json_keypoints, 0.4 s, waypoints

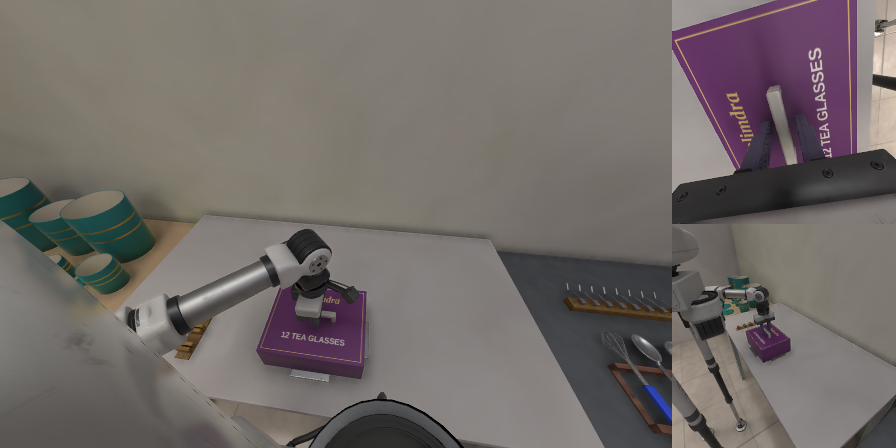R 455 214 108, 0 0 -100, -93 -37 0, 31. Base. Camera 244 41 630, 66 37 -65, 49 -87 0
{"arm": {"points": [454.9, 214.5, 228.4, 478.2, 223.5, 108.4, 431.1, 205.0, 108.5]}, "base": [0.0, 0.0, 0.000]}

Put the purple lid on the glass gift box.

{"arm": {"points": [454.9, 214.4, 240.4, 496.8, 230.8, 120.2, 412.5, 197.6, 120.5]}}
